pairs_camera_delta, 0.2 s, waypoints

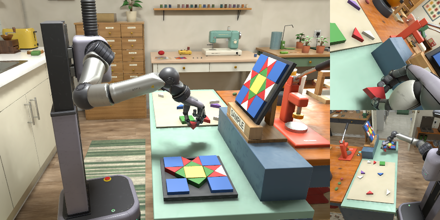R 103 45 965, 0 94 35, 96 -11 27, 18, tips 12 23 104, 20 54 105, 4 54 105, -8 36 47. Base. Camera 1269, 0 -93 -36

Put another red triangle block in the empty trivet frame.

position x=-2 y=+4 z=-5 rotation rx=+0.5 ry=+0.1 rz=-0.1 grip=-15 thumb thumb_x=+1 thumb_y=+11 thumb_z=-3 index index_x=-1 index_y=-6 index_z=-2 middle middle_x=+0 middle_y=-5 middle_z=-2 ring ring_x=+0 ring_y=+0 ring_z=+0 | base forward=+8 left=-49 turn_left=-3.1
